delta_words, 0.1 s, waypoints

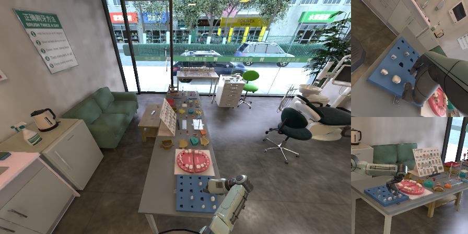R 250 897 362, 3 98 21, -99 -1 16, 16, tips 22 32 128, 23 81 130, 8 53 89, -13 48 80. Base. Head 5 36. Camera 939, 0 59 81, 100 0 0

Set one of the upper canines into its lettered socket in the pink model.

R down 32 near 20 tipnear 1 ccw 3t500500500i500500500m500500499r500500500 B500500500
